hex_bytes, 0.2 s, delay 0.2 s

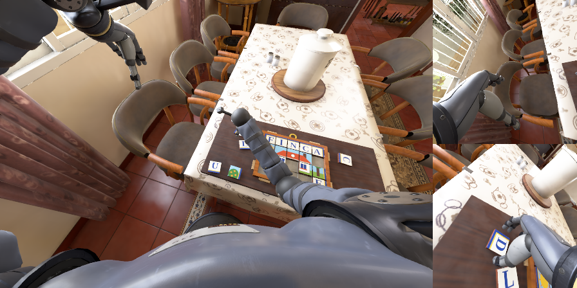R 133 610 482, 0 100 0, 50 0 87, 71, tips 15 4 124, 24 89 125, 6 90 125, -10 40 66, -21 39 59. L -215 233 388, 0 100 0, 18 0 -98, 96, tips 15 12 123, 21 -106 124, 4 -106 125, -13 -107 122, -28 -104 102. Base. Camera 654, 0 84 54, 100 0 0

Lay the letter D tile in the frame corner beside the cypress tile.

7FF80083880080080067C80181B8008007D68008007DC800800800800800800800800800800800800800000800800800800800800800800800800800800800800800800800800
